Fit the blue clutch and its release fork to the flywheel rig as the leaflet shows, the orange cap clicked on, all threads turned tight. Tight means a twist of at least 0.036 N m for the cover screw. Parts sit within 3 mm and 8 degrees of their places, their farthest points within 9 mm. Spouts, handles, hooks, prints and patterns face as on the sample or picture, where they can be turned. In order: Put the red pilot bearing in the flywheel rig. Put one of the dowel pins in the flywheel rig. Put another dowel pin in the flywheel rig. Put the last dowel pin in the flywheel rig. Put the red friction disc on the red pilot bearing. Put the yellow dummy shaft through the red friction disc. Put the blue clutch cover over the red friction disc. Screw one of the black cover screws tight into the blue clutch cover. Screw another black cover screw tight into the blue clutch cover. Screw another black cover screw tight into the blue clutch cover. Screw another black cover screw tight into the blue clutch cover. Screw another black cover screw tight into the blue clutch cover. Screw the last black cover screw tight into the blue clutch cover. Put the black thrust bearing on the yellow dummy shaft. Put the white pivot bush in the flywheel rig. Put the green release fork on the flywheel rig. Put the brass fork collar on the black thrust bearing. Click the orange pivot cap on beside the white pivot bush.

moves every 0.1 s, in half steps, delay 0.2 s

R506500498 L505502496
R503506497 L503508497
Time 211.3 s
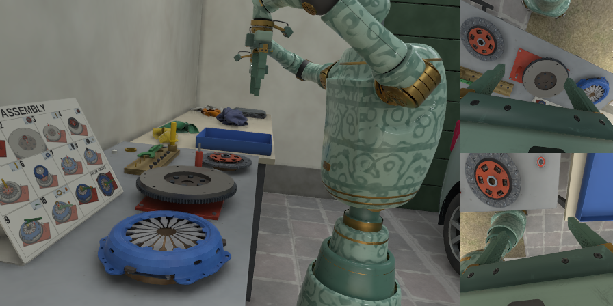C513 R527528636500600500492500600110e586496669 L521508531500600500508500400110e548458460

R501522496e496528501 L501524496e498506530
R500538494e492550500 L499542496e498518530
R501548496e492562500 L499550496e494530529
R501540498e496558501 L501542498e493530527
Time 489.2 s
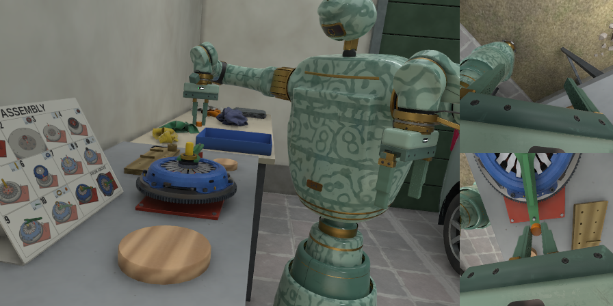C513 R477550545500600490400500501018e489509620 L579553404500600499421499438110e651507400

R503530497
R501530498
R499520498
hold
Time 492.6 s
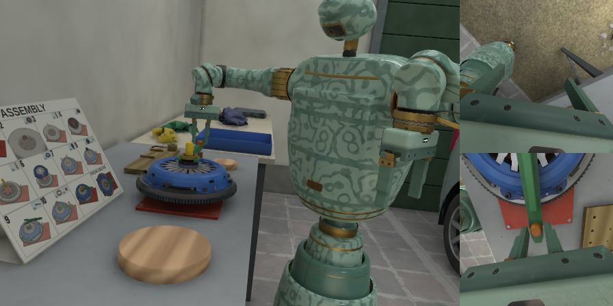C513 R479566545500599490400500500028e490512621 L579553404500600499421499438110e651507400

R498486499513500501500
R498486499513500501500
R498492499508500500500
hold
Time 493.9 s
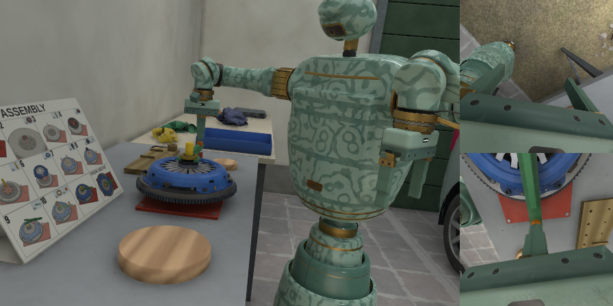C513 R479562545500600500400500500000e486511616 L579553404500600499421499438110e651507400

R500514500
R500516500
R500522500
R500526500
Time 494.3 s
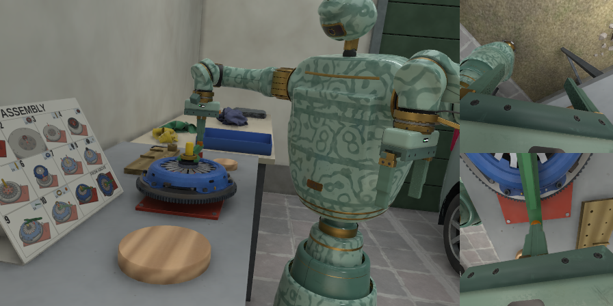C513 R479563545499600500400499500000e486511616 L579553404500600499421499438110e651507400

R500530500
hold
hold
hold
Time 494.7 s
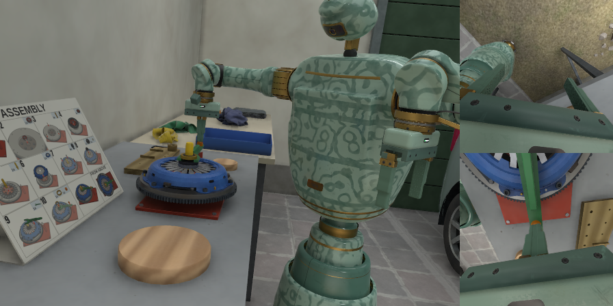C513 R479563545499600500400499500000e486511616 L579554404500600499421499438110e651507400

R498516501 L496502499500500500470
R498504501
R498498499
R498490499
R498480501
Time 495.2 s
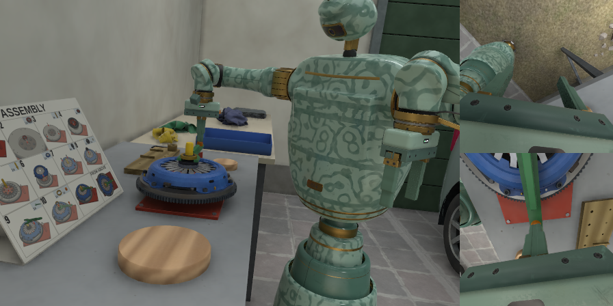C513 R479563545500600500400500500000e486511616 L579554404500600499421499438080e651508400

R492472502500500500540
R481462505500500500540 L498504499
R471452508500500500540
R464450512500500500540
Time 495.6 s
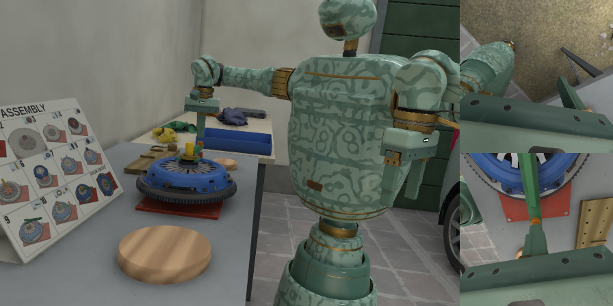C513 R478558546500600500400500500018e486510617 L579553404499600499421499438080e651507400

R464456512500500500537
R470470511
R479484506
R490496503
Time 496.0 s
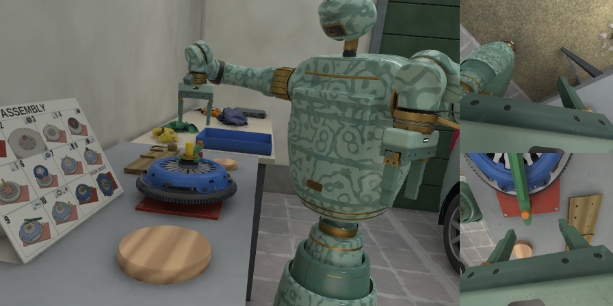C513 R471548549500600499400500500080e486508617 L579553404500600499421499438080e651507400

hold
hold
hold
hold
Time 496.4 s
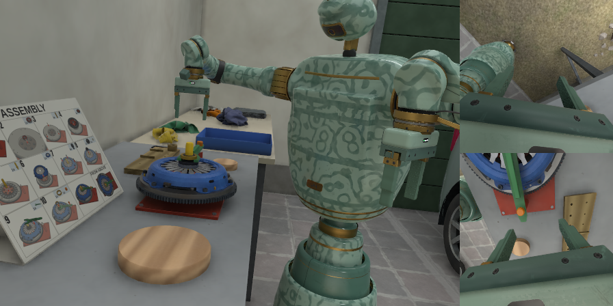C513 R470546549500600500400500500080e486508617 L579553404500600499421499438080e651507400

hold
L495504497
hold
L497504497
hold
R498502499
L498504499
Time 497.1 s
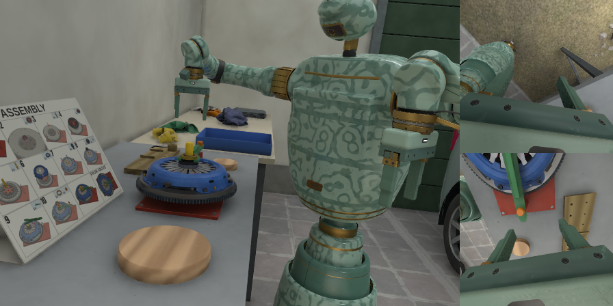C513 R470546549500600500400500500080e486508617 L579554404500600499421499438080e651507400

hold
hold
hold
hold
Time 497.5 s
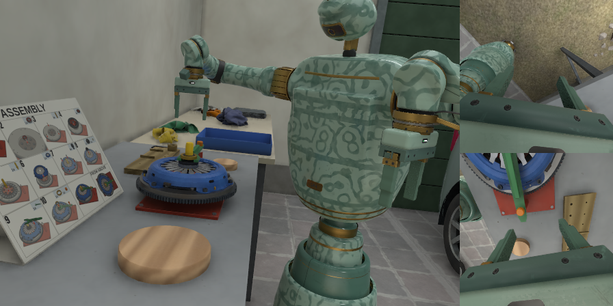C513 R470546549500600500400500500080e486507617 L579554404500600499421499438080e651507400

hold
hold
hold
hold
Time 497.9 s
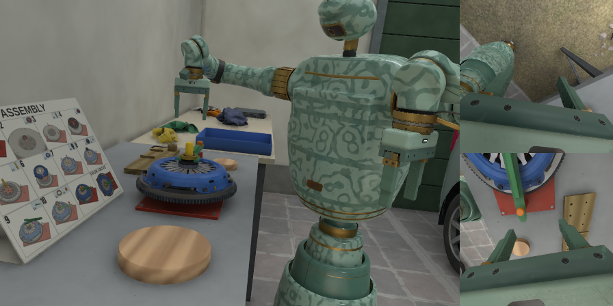C513 R470546549500600500400500500080e486507617 L579554404500600499421499438080e651507400

done
